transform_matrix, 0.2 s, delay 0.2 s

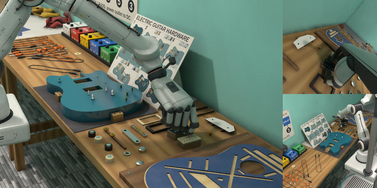R 613 -419 815, 1 -2 -100, 30 -95 2, 17, tips 24 39 154, 24 93 156, 9 62 93, -14 58 83, -30 58 75. Base. Camera -66 -1515 1520, 40 82 -41, 90 -43 2
matrix: 0.953 0.303 0.010 0.613 0.303 -0.953 -0.020 -0.419 0.003 0.022 -1.000 0.815; gripper: 0.017; thumb: 0.024 0.039 0.154; index: 0.024 0.093 0.156; middle: 0.009 0.062 0.093; ring: -0.014 0.058 0.083; little: -0.030 0.058 0.075
base: 0.000 0.000 0.000

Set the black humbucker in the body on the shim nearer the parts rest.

matrix: 0.953 0.302 0.009 0.614 0.302 -0.953 -0.015 -0.417 0.004 0.017 -1.000 0.836; gripper: 0.002; thumb: 0.024 0.047 0.152; index: 0.025 0.085 0.153; middle: 0.010 0.063 0.089; ring: -0.014 0.060 0.080; little: -0.031 0.059 0.072
